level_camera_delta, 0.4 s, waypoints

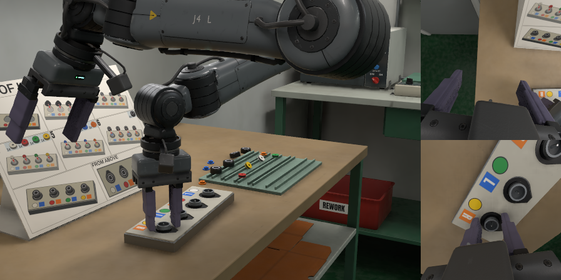R -84 391 966, 1 100 0, 93 -1 36, 36. L -250 202 852, -43 90 11, 58 18 80, 94. Base. Camera 430, 0 24 97, 100 0 0

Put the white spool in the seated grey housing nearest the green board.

R505463508500497500494 L500500500500500500500 B500500500
